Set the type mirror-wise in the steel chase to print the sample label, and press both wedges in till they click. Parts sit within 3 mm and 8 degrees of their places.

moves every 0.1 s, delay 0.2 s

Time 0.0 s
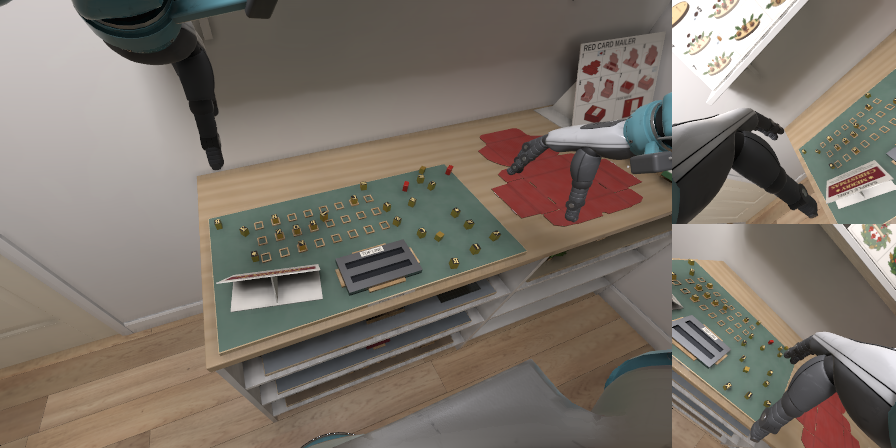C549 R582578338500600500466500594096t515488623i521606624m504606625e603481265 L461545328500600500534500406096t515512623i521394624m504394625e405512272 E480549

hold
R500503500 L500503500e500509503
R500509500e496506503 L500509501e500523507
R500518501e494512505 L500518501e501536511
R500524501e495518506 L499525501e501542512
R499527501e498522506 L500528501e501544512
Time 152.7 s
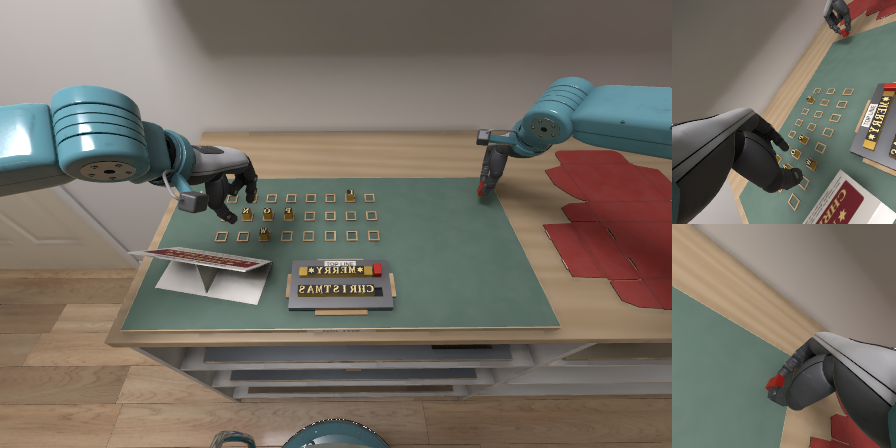C551 R575607361499597478511522597008t515531625i516564625m507544566e608532287 L452585332501600500453501412019t515477624i515430625m506457574e374536273 E500552

R475501478492461498500 L468490508500507501500
R474501477494461498500 L485495503500504501500
R474500476497461499500
R475500476499461500500e500501500 L499500500
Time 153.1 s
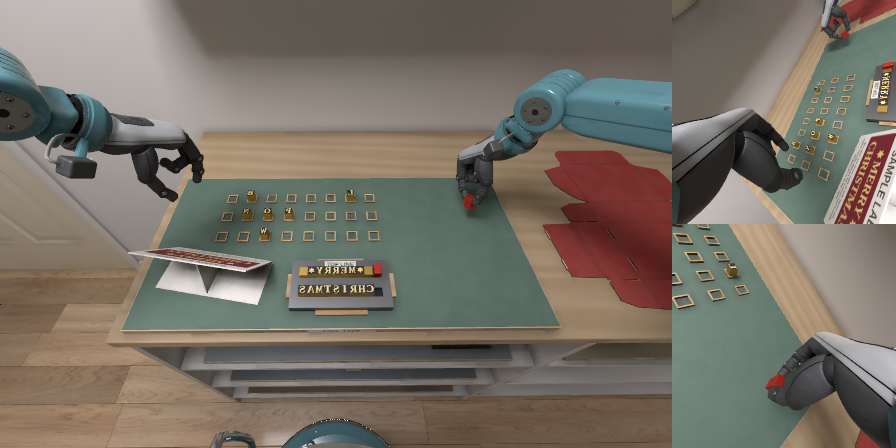C551 R565607351517593468458536583008t515531625i516564625m507544564e606534289 L435580336500600500443501418019t515477624i515430625m506457574e370535264 E500552

R476500475501461502500e502499498
R476500475502461504500
R477500475502461505500
R477500475501461506500
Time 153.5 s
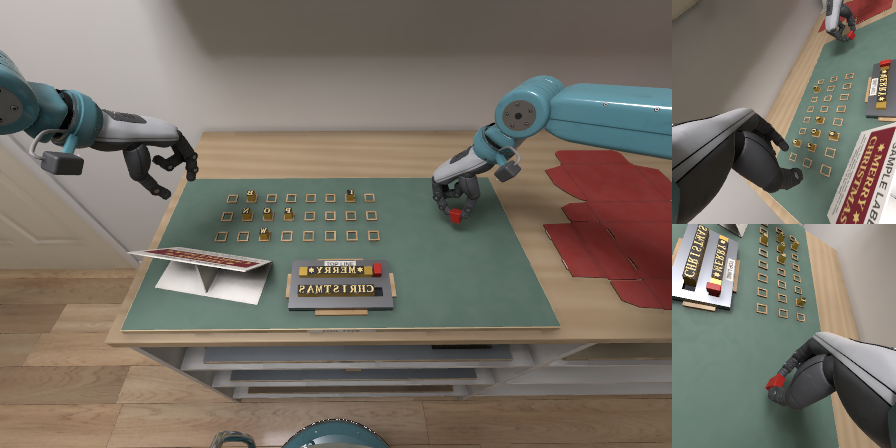C551 R555607341531593482420536548008t515531625i516564625m507544564e606534289 L434580336500600500442500418019t515477624i515430625m506457574e370535264 E500552

R477500476501461506500
R478500476500461506500e495506504
R478500476499461505500e491504507
R478500476498461504500e487505510
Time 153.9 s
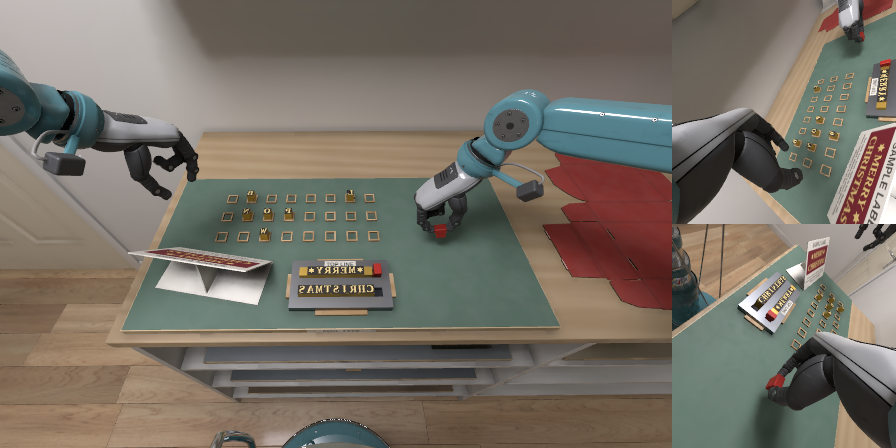C551 R545607332528596502404528496008t515531625i516564625m507544564e606538289 L434580336500600500442500418019t515477624i515430625m506457574e370535264 E500552

R477500477498461504500e484505512
R478500477498462503500
R478500477498462502500
R477500476498461501500 L500500500
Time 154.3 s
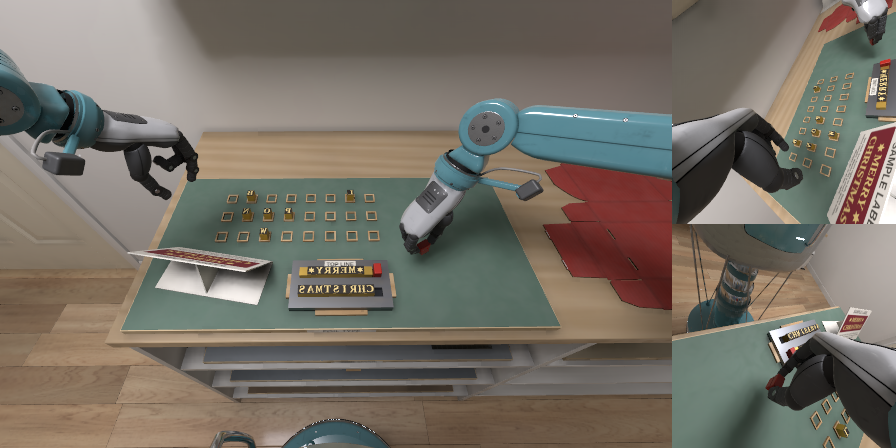C551 R535606322517598513420521444008t515531625i516564625m507544564e599539294 L434579336500600500442500418019t515477624i515430625m506457574e370535264 E500552

R477500477499461501500e471501515
R478500477499462500500e470499514
R480501479500465500500e471499512
R483502482500470500500
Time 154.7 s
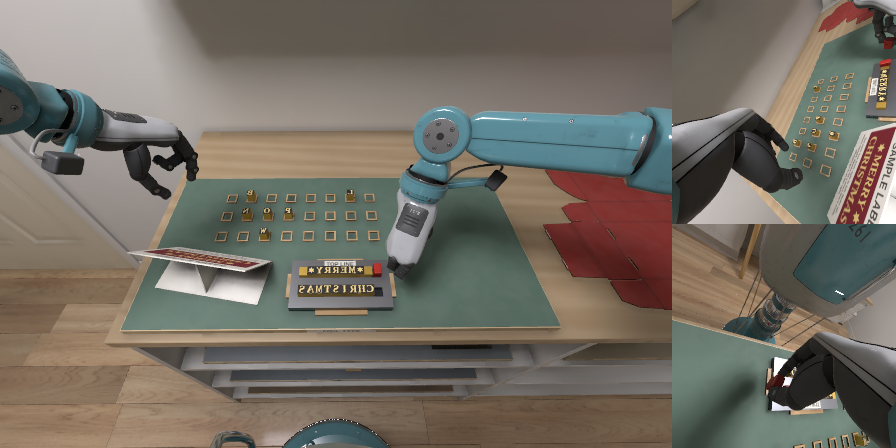C551 R525607312507598518462519409008t515531625i516564625m507544564e588540300 L434580336500600500442500418019t515477624i515430625m506457574e370535264 E500552

R489504489500480500500
R494505494500490500500
hold
hold
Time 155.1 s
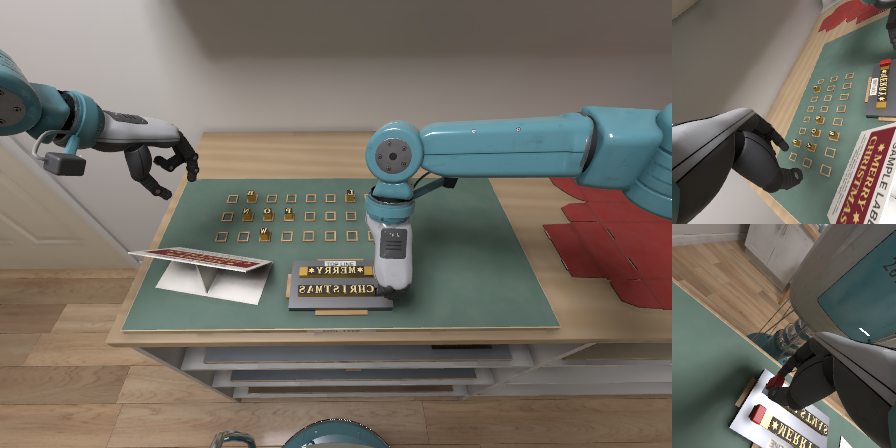C551 R519608306500598519499519402008t515531625i516564625m507544564e580541303 L434580336500600500442500418019t515477624i515430625m506457574e370535265 E500552

hold
R498508502501500500500
R496515504
R496515502501501500500
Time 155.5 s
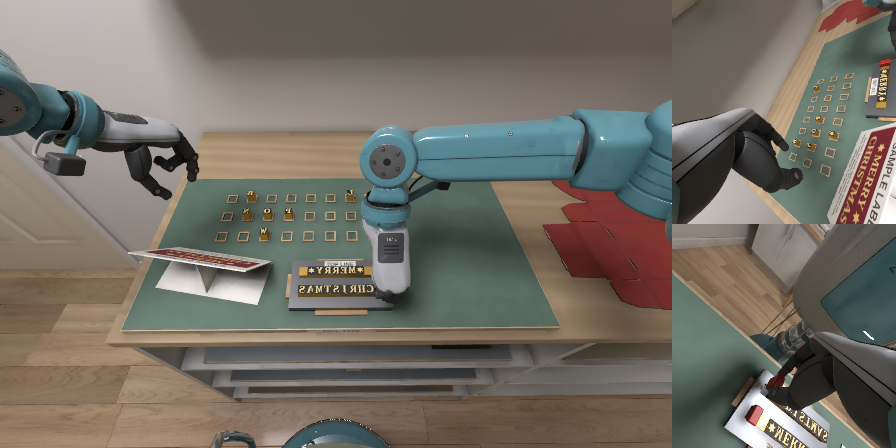C551 R518609306500598519500519402008t515531625i516564625m507544564e580542303 L434580336500600500442500418019t515477624i515430625m506457574e370535265 E500552

R498510501
R499505498
R500502498
R500501500496500500500
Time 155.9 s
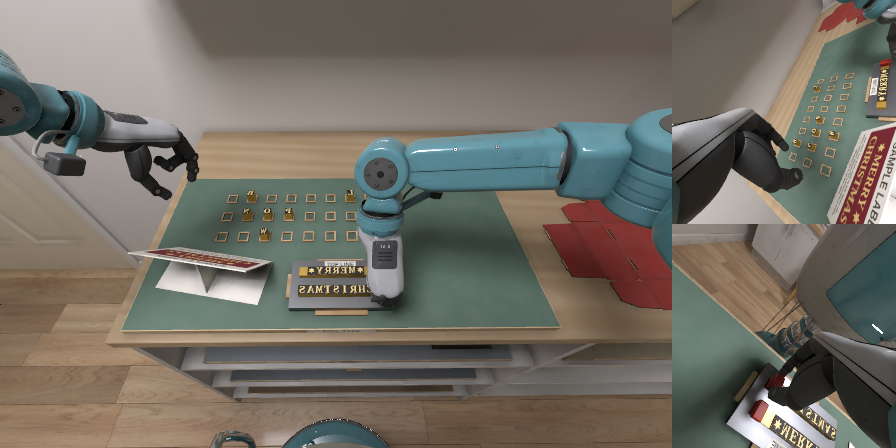C551 R517614307500598520499520402008t515531625i516564625m507544564e578545303 L434580336500600500442500418019t515477624i515430625m506457574e370535265 E500552

R500502503491500500500
R500502505487500500500
R500502506487500500500
R500501504491500500500
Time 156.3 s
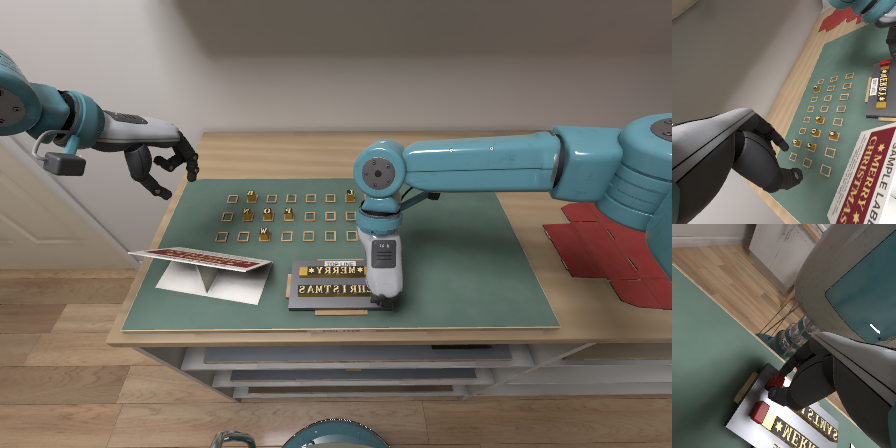C551 R517615307500599512499512401008t515531625i516563625m507544564e576547303 L434580336500600500442500418019t515477624i515430625m506457574e370535264 E500552

hold
hold
hold
R500500500500500499500t501503499i500497499
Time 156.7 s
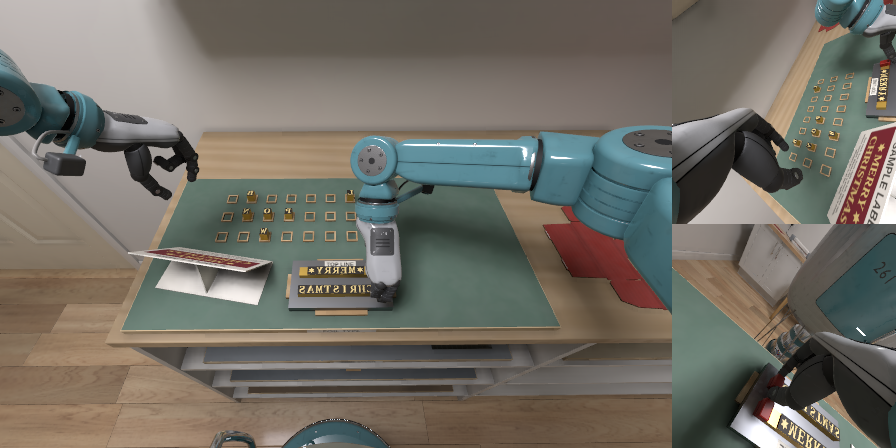C551 R517615308500600501499501400008t515531625i516564625m507544564e574549303 L434580336500600500442500418019t515477624i515430625m506457574e370535264 E500552

Rt500499500i500499500
Ri500501500
Rt500498500i500502500
R500498501t500498500i500502500
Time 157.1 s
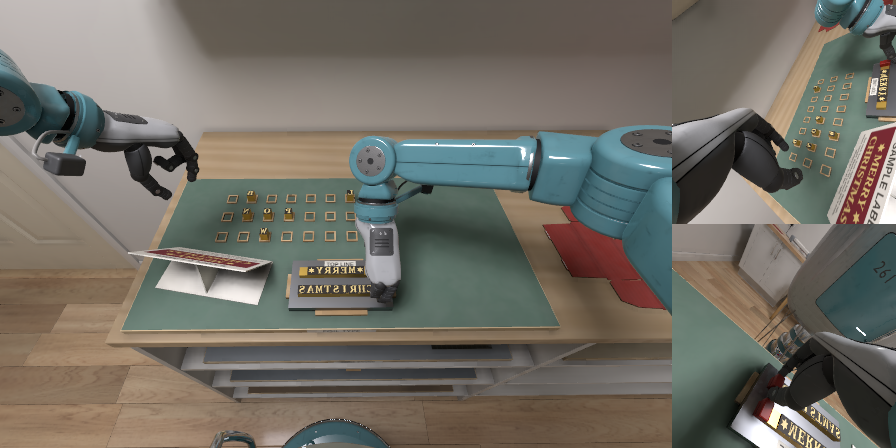C551 R517615308501600501499501400009t515530625i515564625m507544564e574549303 L434580336500600500442500418019t515477624i515430625m506457574e370535265 E500552

R500495501t500497500i500503500
R500488500500500501500t500497500i500502500m500500501e501490502
R500481499i500499500
R500479499500499500500t500498500i500499500m500499504
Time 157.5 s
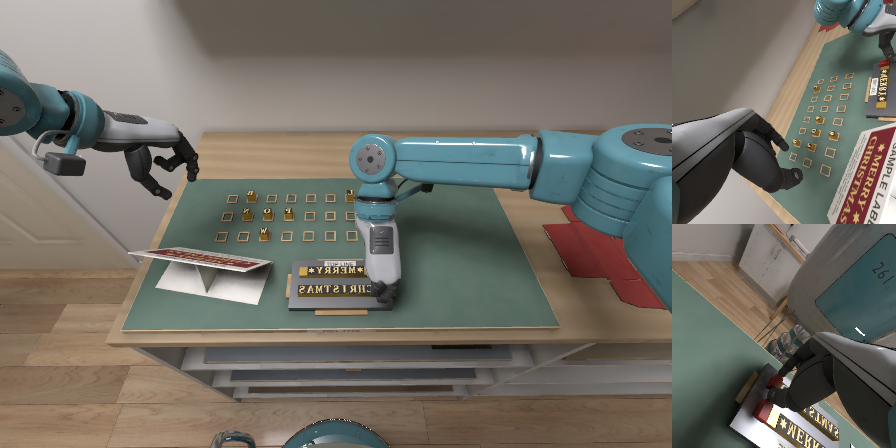C551 R517614308501600501499501400013t515528625i515567625m507544564e574547303 L434580336500600500442500418019t515477624i515430625m506457574e370535264 E500552

R500481500t500499500m500500506
R499488500i500501500m500500503
R499496499499499500500m500500502
Rm499500502
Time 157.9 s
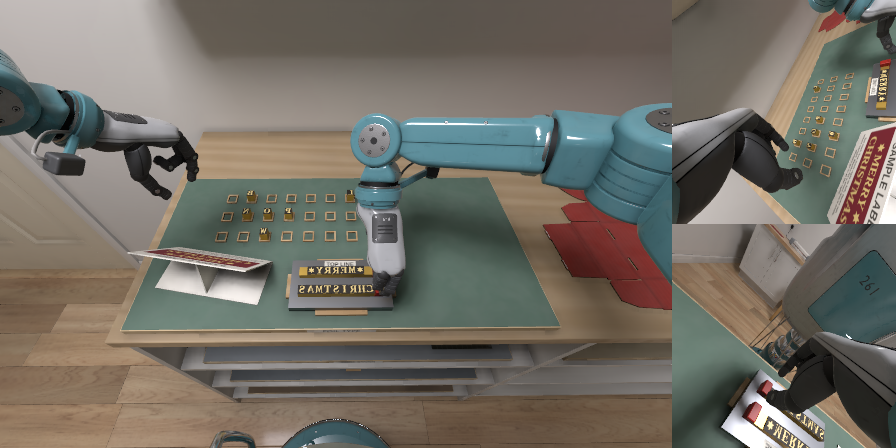C551 R517605308500600501500501400014t515526624i515567625m507544569e575543304 L434580336500600500442500418019t515477624i515430625m506457574e370535264 E500552

R500500500
Rm500500502
Rm500500502
Rm500500502
Rt515506500i499511501m500498506
Rt539524492i500533497m498511534
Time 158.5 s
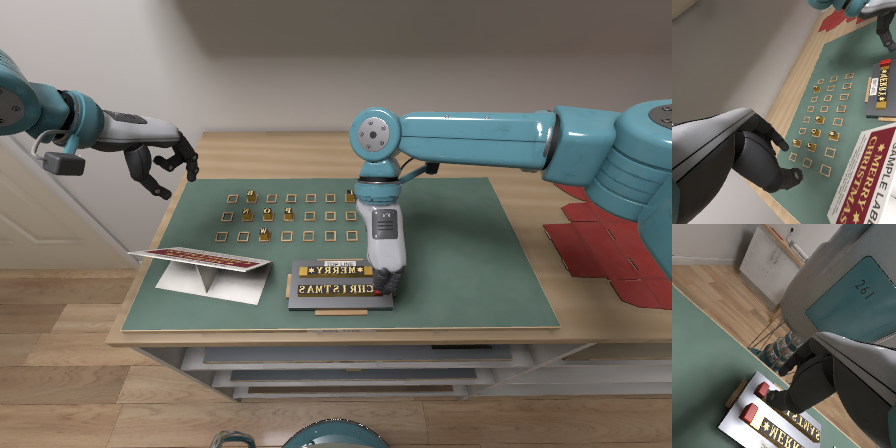C551 R517605307500600501501501400015t515526624i515568625m506543572e575543304 L434580336500600500442500418019t515477624i515430625m506457574e370535264 E500552

Rt550543477i507560483m497555552
Rt536556462i508558476m497600528
Rt503558455i509537478m500597494
Rt491538470i506516487m502558476
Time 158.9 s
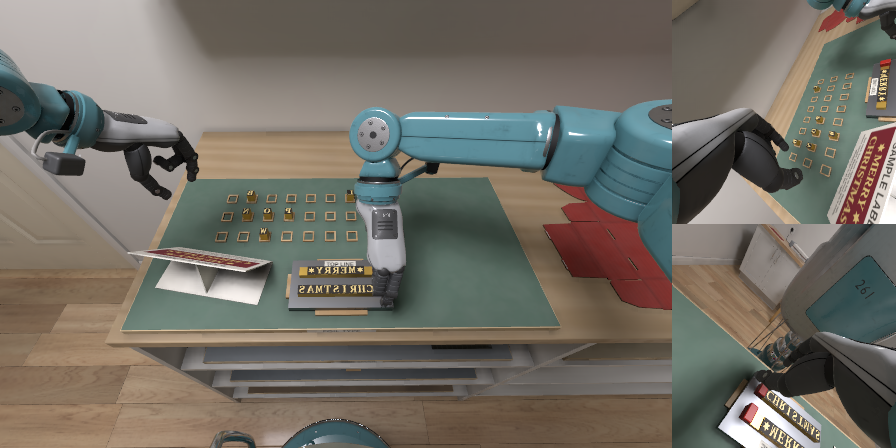C551 R517605307500600501501501400023t562555612i518615618m503572622e575543304 L434580336500600500442500418019t515477624i515430625m506457574e370535264 E500552

Rt494516485i504504496m501512492
Rt498500500i499494506m500493505
Rt497485511i492464524m499453520
Rt487471514i491432526m500412500
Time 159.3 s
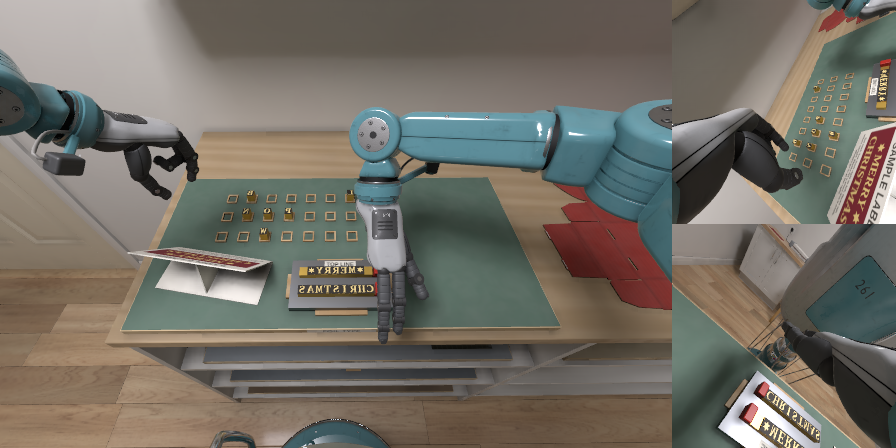C551 R517605307500600501501501400028t562601575i526639601m504648608e575543304 L434580336500600500442500418019t515477624i515430625m506457574e370535264 E500552

Rt475460508i495423515m502412467
Rt468459495i499443501m503445453
Rt476470494i501470495
Rt487484494i500489497
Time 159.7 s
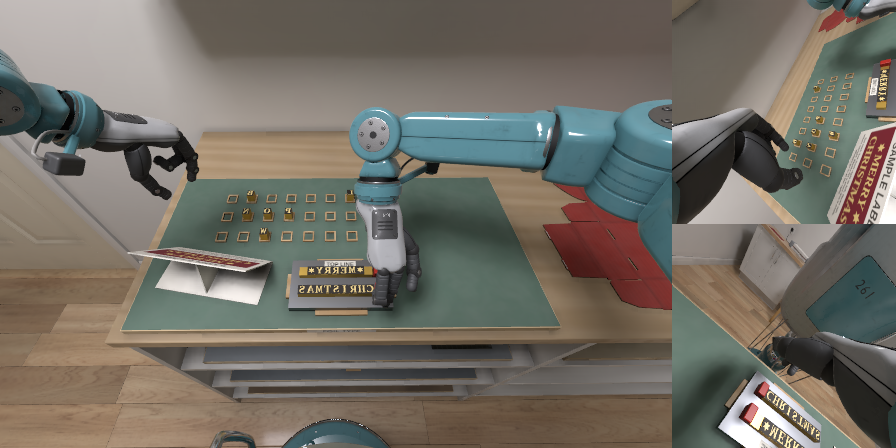C551 R517605307500600501501501400000t542568589i517566628m505552599e575543304 L434580336500600500442500418019t515477624i515430625m506457574e370535264 E500552

Rt495495498m500499494
R500501500t496497497
R500508500m500500497
R501514500
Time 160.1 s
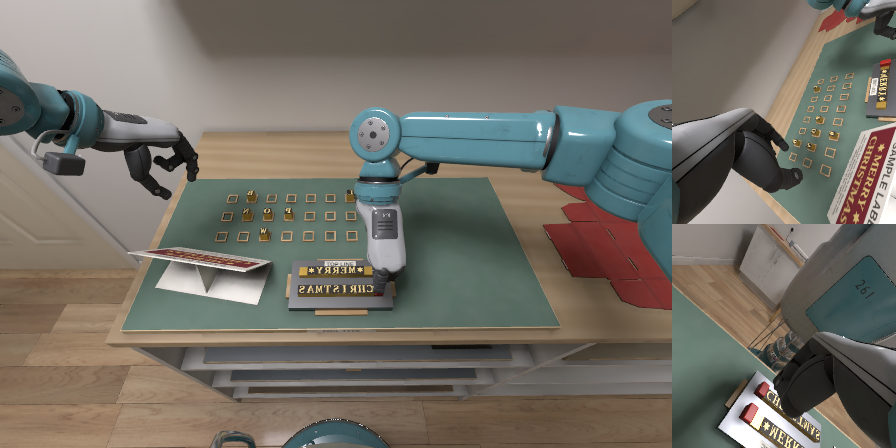C551 R517605307500600501501501400000t524546582i517548624m506544576e575543304 L434580336500600500442500418019t515477624i515430625m506457574e370535264 E500552

R501516500
R500513501
R500511500
R500510500
